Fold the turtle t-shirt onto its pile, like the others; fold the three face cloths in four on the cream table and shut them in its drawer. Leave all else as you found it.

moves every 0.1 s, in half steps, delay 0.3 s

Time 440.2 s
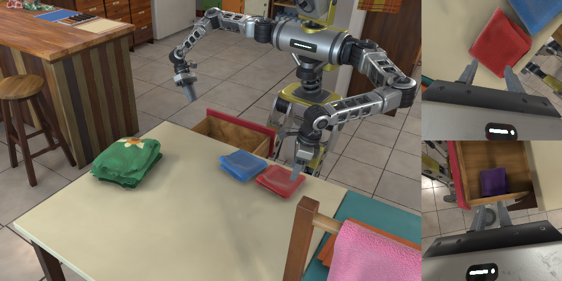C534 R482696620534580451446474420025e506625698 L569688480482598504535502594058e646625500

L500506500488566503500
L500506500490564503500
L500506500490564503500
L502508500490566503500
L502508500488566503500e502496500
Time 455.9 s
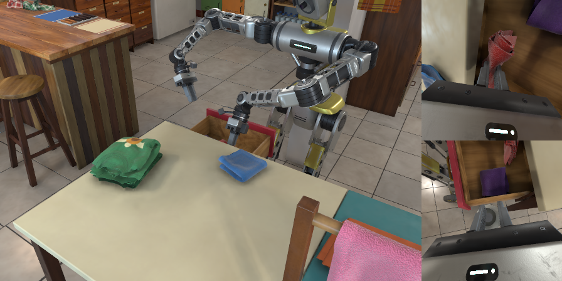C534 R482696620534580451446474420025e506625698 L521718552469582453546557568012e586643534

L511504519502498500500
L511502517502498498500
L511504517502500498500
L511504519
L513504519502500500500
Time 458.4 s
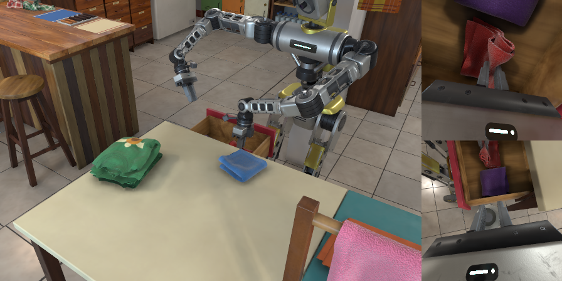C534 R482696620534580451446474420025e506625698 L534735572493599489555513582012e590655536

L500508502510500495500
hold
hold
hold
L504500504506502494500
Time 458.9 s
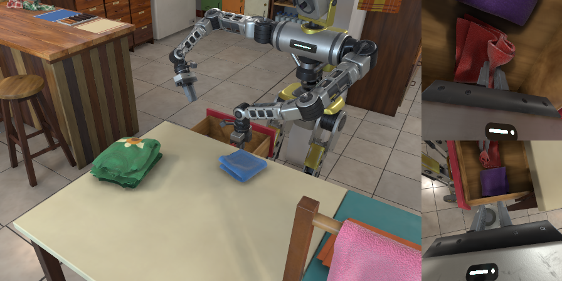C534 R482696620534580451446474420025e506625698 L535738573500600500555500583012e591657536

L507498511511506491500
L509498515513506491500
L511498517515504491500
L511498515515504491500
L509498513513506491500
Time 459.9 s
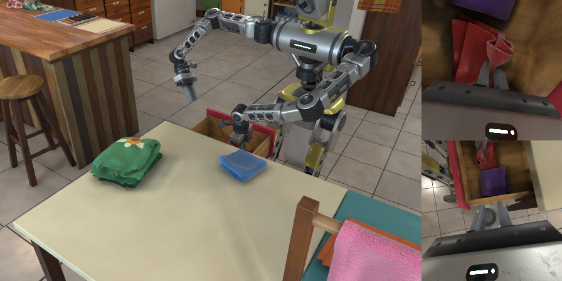C534 R482696620534580451446474420025e506625698 L538738577510599514559483579012e591659537

L507498509
L507498509500500498510
L505498508
L505498508500500500509
L507500509
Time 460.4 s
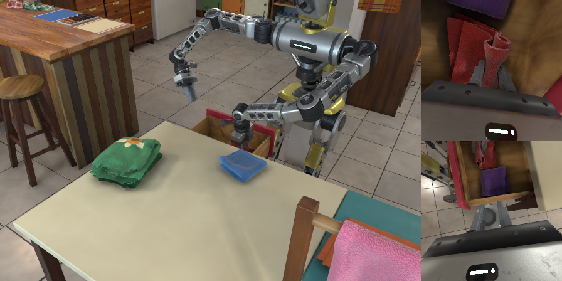C534 R482696620534580451446474420025e506625698 L539737579511599514559483579041e591659537

L507500509500500500510
L505498508
L506498506
hold
hold
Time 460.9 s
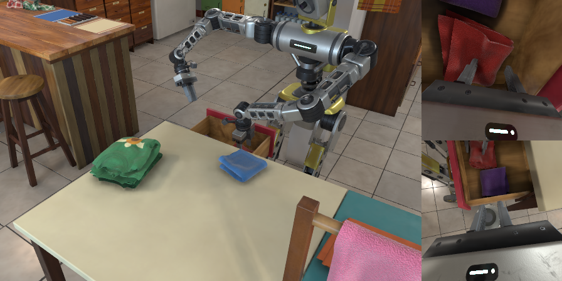C534 R482696620534580451446474420025e506625698 L541737582511598514559483579060e592659537

L500500500
hold
L500498500
L498484498
L496468494498500502500
L495462492
L495464492498500502500
L494464494498500502500
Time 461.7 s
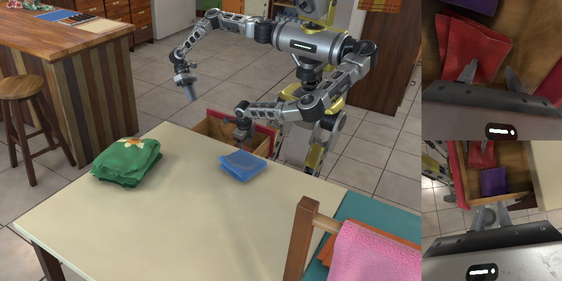C534 R482696620534580451446474420025e506625698 L541734582510599513559483579060e592657535

L497460492498500502500
L495444484496504504500
L494430477491508507500
L494424476489510507500
L494422476491510507500
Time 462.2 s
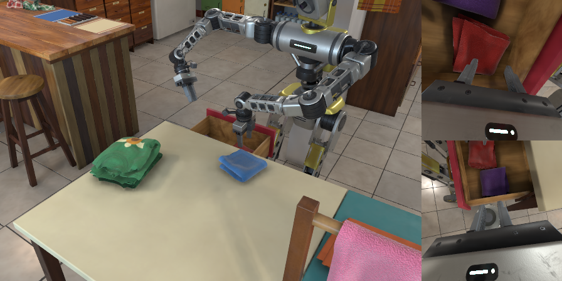C534 R482696620534580451446474420025e506625698 L539723579508599511560487579060e591650531

L492422475491508507500
L494426474492510505500
L496448466494518504500
L499472458496528504500
L499484452498532504500
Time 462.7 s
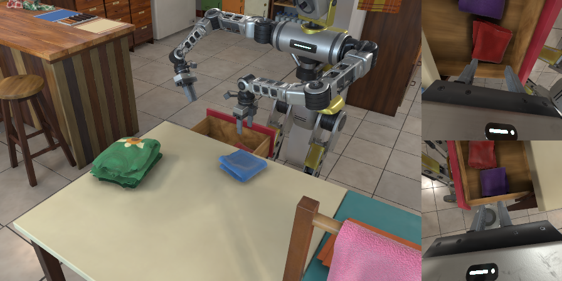C534 R482696620534580451446474420025e506625698 L537701572501600502567498574060e592637524

L499484452498532504500
L501482452496532502500
L501482452496532502500
L499484452498532504500
L499484454498532504500
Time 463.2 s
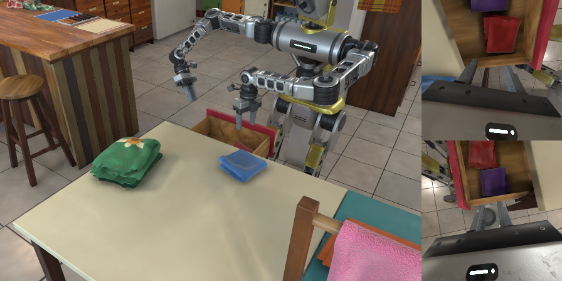C534 R482696620534580451446474420025e506625698 L537694560497600498585504553060e597632518

L499482454498532504500
L499482452498532504500
L499484452496532502500
L499484454496532502500
L501482454498530504500
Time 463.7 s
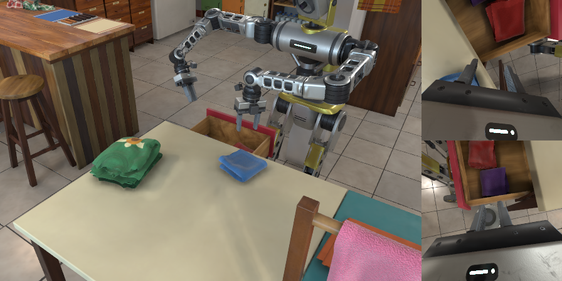C534 R482696620534580451446474420025e506625698 L537689547493600497597508524060e604628513

L501484452498530504497
L499494452498532504497
L499506452500534504500
L501510452500534504500
L501510450500534504500
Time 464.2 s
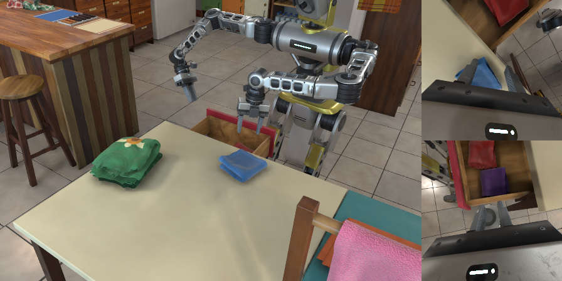C534 R482696620534580451446474420025e506625698 L537684533489599497599511494057e611626509

L501510452500534502500
L501510452500534502500
L501510452500532504500
L501510452500532504500
L501510452498534504500
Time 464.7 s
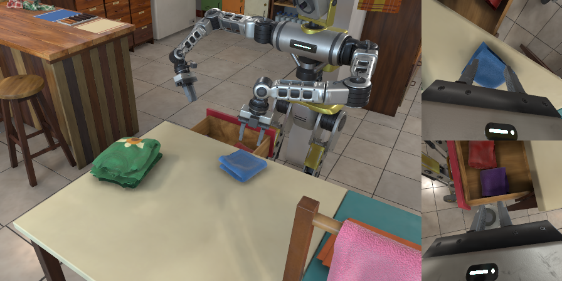C534 R482696620534580451446474420025e506625698 L537687520486599502592514462057e616628506

L501510452498534504500
L501510452500534504500
L501510456500532504500
L500506472500520502500
hold
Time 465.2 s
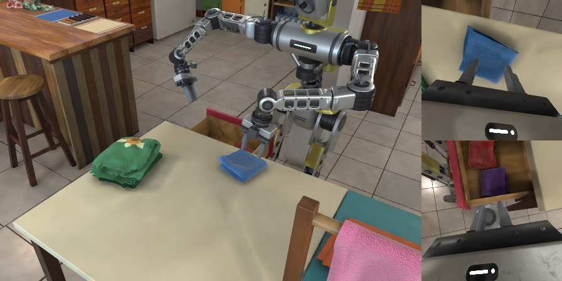C534 R482696620534580451446474420025e506625698 L537690506484598506574517435057e618631506

hold
hold
L500510500
L500520498500498500500
L500526498
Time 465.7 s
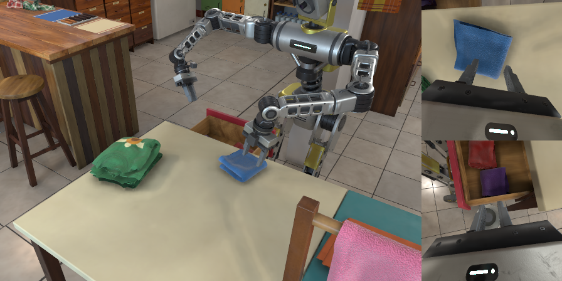C534 R482696620534580451446474420025e506625698 L537691502483598509566518427057e618632506

L502526498
L502526498498498500500
L500524498
L500524498
L500524498
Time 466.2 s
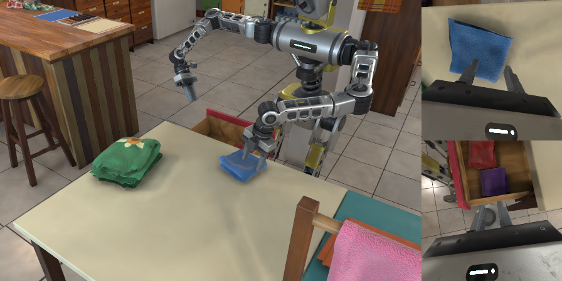C534 R482696620534580451446474420025e506625698 L538697501483598508566518427057e618635506

L500514498
L500504500
hold
hold
hold
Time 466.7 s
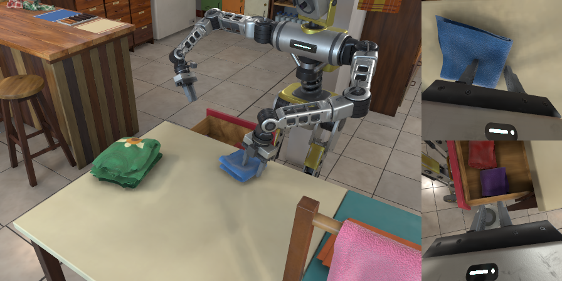C534 R482696620534580451446474420025e506625698 L538702501483598508567517428057e617637507

L500504500
L498506500
L498508500
L498508500
hold
L500504502500500500497
L498506502
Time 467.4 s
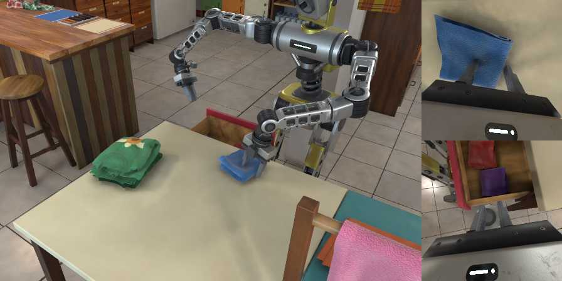C534 R482696620534580451446474420025e506625698 L537703501483598508567517428057e617637507

L498506502500498500496
L496506504
L496506504500500498495
L496506506
L498504504498500500497
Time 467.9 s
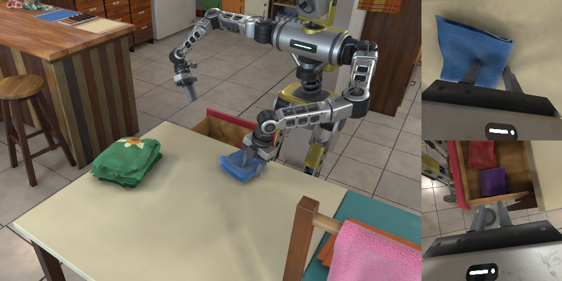C534 R482696620534580451446474420025e506625698 L537703501482598508567518428050e617638507

L498506504
L498506504500500498496
L496506506
L498506504500502500496
L498506504
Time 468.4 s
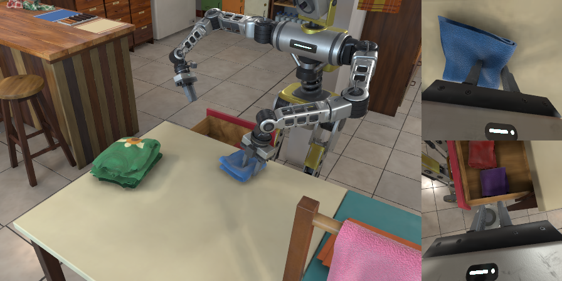C534 R483696620534580451446474420025e506625698 L536703502482598508567518428038e616637508

L498508504500500498496
L498508506
L498506504500500498496
L498506506
L498508504498500500495
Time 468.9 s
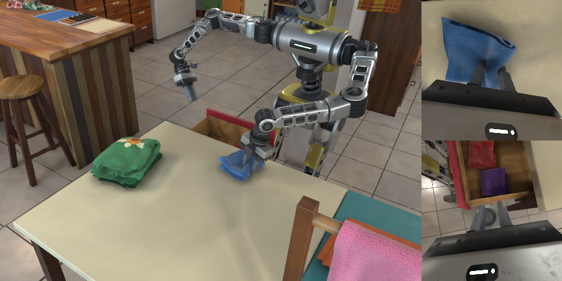C534 R483696620534580451446474420025e506625698 L535703503483598508567518428030e615638508

L496506506
L498506504500500498496
L496508506
L498508506500500498494
L498506506
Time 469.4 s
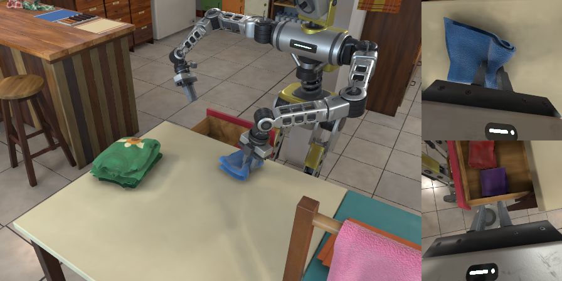C534 R483696620534580451446474420025e506625698 L534703504482598507567518428020e614637508

L498508504500500500493
L498506504
L498506504500500498493
L496508506500502498493
L496508506500502500494
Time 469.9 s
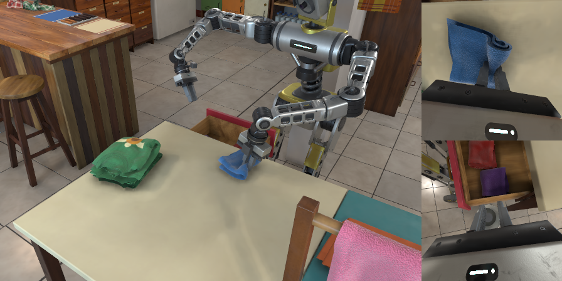C534 R483696620534580451446474420025e506625698 L534703504482598508567518428014e614637508

L498508506500500500494
L500508504500500500494
hold
L500508502500500498500
hold
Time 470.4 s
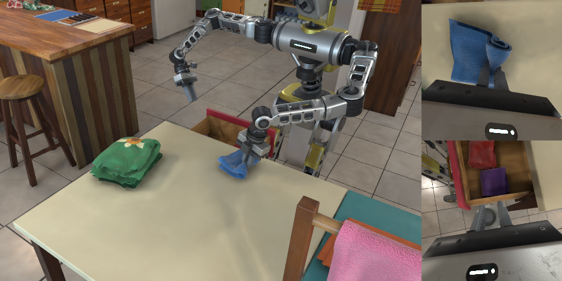C534 R483696620534580451446474420025e506625698 L533702505483598508567517428011e613637509

hold
hold
L500494500502500502500
L500488502504500504500
L500484502506500504500
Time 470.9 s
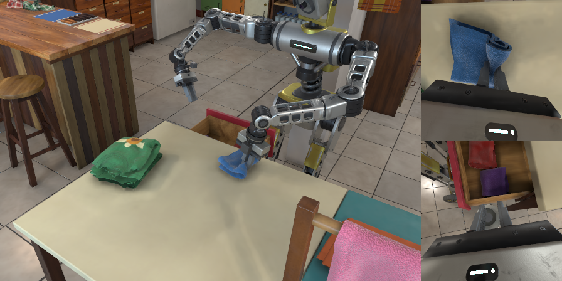C534 R483696620534580451446474420025e506625698 L533702505483598507567517428011e613637509

L500480502506500504500
L500476500506500504500
L500476500506500504500
L500470500508500507500
L500462500510500507500
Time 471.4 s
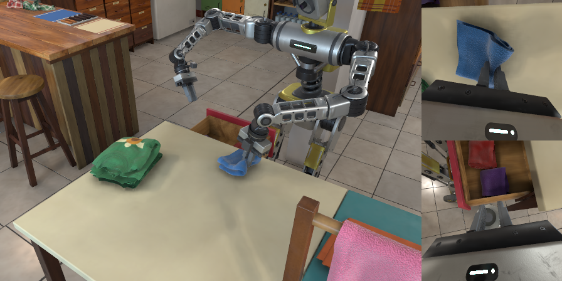C534 R482696620534580451446474420025e506625698 L533697506479597512566523429011e615636507

L502458502509500509500
L502460502509500509500
L502462502509500509500
L502460500509500509500
L502460500509500509500
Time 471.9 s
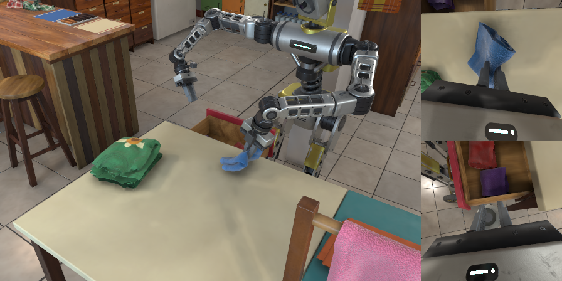C534 R482696620534580451446474420025e506625698 L533687506473595519565532431011e619633505

L502460504509498509500
L503462516508490507500
L504464526506482504500
L506468530506478504500
L506470526506478504500
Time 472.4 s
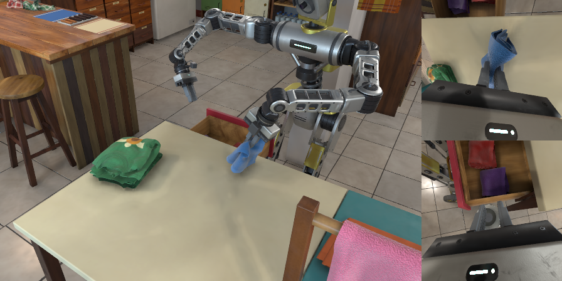C534 R482696620534580451446474420025e506625698 L534676507466591524564541436011e624631504

L505480516
L502494506502496500500
hold
hold
hold
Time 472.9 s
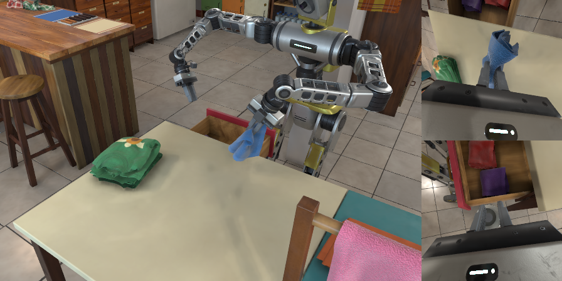C534 R482696620534580451446474420025e506625698 L535670513461589522571544446011e628629502

L498500500500498500500
hold
hold
hold
hold
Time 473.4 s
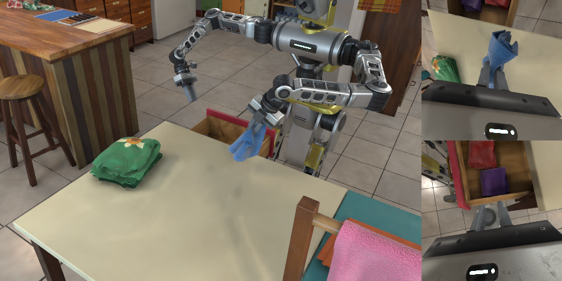C534 R482696620534580451446474420025e506625698 L535670513461590522572544446011e628628502

hold
hold
hold
hold
hold
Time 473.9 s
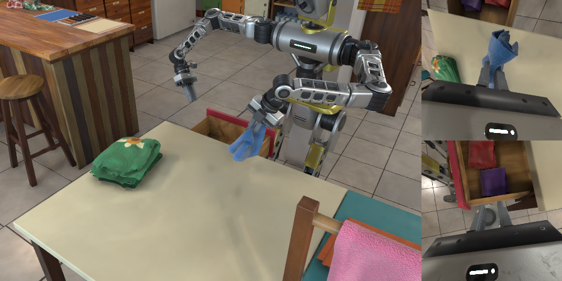C534 R482696620534580451446474420025e506625698 L535670513461590522572544446011e628628502

hold
hold
hold
L501498516502486500500
L504498532504474500500
L503498538502470502500
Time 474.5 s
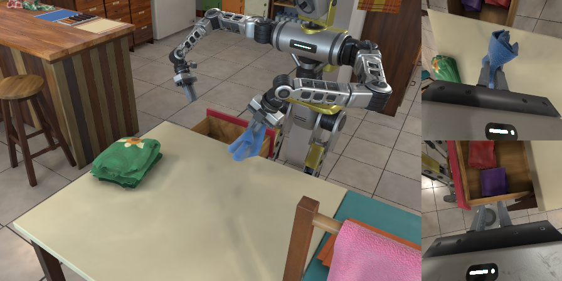C534 R482696620534580451446474420025e506625698 L535670513461590522572544446011e628628502

L503498536502470502500
L503498536504470500500
L503500536504470500500
L503500536504470500500
L503498536504470500500
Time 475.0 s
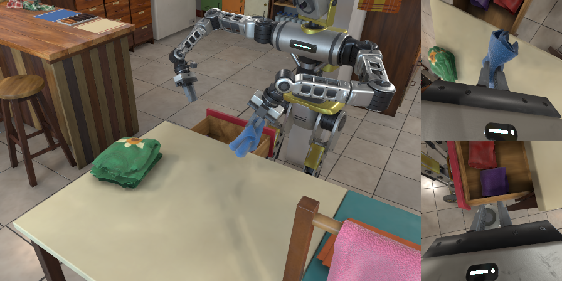C534 R482696620534580451446474420025e506625698 L536670521456589513582546465011e631627502

L503498536504470500500
L503500536502470500500
L503500536502470500500
L503498536504470500500e478486504
L503498536504470500500
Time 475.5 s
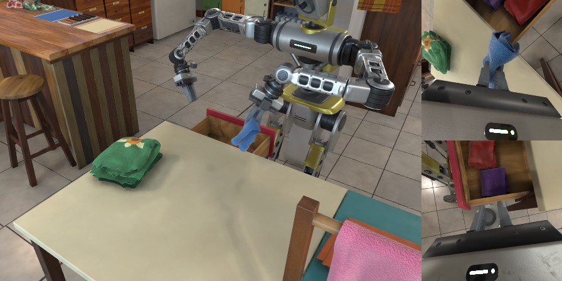C534 R482696620534580451446474420025e506625698 L537670532454589503588546489011e628626502

L503500536504468500500
L497504536502468502500
L490510533500470502500
L486514531500470500500
L488516531500468500500
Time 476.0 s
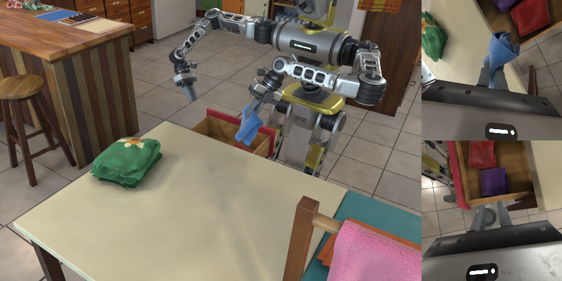C534 R482696620534580451446474420025e506626698 L538669542454588492587547515011e620624504

L488516531500468502500
L488514531500468502500
L488514531500468502500
L488514533500470502500
L488514533500470502500
